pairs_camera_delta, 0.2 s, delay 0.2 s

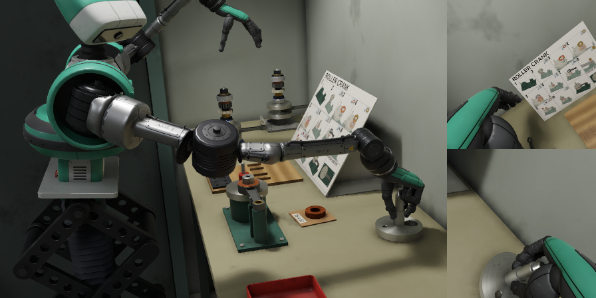R 413 148 1351, 8 94 32, 92 -19 35, 16, tips 15 31 124, 25 61 125, 7 62 125, -11 42 56, -22 42 51. L 51 -320 1790, 9 95 31, -99 13 -11, 96, tips 15 12 123, 21 -106 124, 4 -106 125, -13 -107 122, -28 -104 102. Base. Camera 660, -8 -94 -32

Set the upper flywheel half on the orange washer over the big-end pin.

R: position x=-1 y=-10 z=-3 rotation rx=+0.1 ry=+0.0 rz=-0.1 grip=-15 thumb thumb_x=+3 thumb_y=+29 thumb_z=-12 index index_x=-4 index_y=-16 index_z=-6 middle middle_x=-2 middle_y=-15 middle_z=-7 ring ring_x=+0 ring_y=+0 ring_z=+0 little little_x=+0 little_y=+0 little_z=+0 | L: position x=-2 y=+0 z=+1 rotation rx=+0.0 ry=+0.0 rz=-0.1 | base forward=+0 left=+0 turn_left=+0.0
